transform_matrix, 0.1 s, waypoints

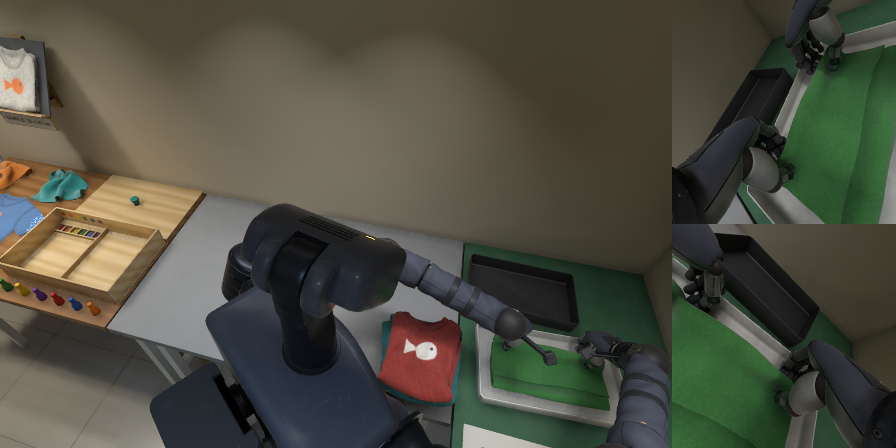R 697 -260 39, -4 -4 -100, 73 68 -5, 15, tips 15 34 123, 21 63 125, 4 64 125, -13 61 122, -28 63 109. L 583 -115 39, -6 2 -100, -100 -2 6, 16, tips 15 -33 123, 21 -65 125, 4 -63 125, -12 -61 122, -28 -63 110. Base. Camera -69 -222 1020, 42 55 -72, 79 -62 -2
right matrix: -0.679 0.734 -0.036 0.697 0.735 0.678 -0.036 -0.260 -0.002 -0.051 -0.999 0.039; gripper: 0.015; thumb: 0.015 0.034 0.123; index: 0.021 0.063 0.125; middle: 0.004 0.064 0.125; ring: -0.013 0.061 0.122; little: -0.028 0.063 0.109
left matrix: 0.022 -0.998 -0.058 0.583 -0.999 -0.023 0.023 -0.115 -0.024 0.057 -0.998 0.039; gripper: 0.016; thumb: 0.015 -0.033 0.123; index: 0.021 -0.065 0.125; middle: 0.004 -0.063 0.125; ring: -0.012 -0.061 0.122; little: -0.028 -0.063 0.110
base: 0.000 0.000 0.000

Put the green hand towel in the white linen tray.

right matrix: -0.679 0.733 -0.044 0.699 0.734 0.677 -0.040 -0.259 0.000 -0.059 -0.998 0.051; gripper: 0.028; thumb: 0.015 0.024 0.124; index: 0.021 0.070 0.125; middle: 0.004 0.070 0.125; ring: -0.013 0.071 0.122; little: -0.028 0.073 0.109
left matrix: 0.022 -0.997 -0.068 0.584 -1.000 -0.023 0.017 -0.114 -0.019 0.068 -0.998 0.051; gripper: 0.028; thumb: 0.015 -0.024 0.124; index: 0.021 -0.071 0.125; middle: 0.004 -0.070 0.125; ring: -0.012 -0.070 0.122; little: -0.028 -0.072 0.110
base: 0.000 0.000 -0.001
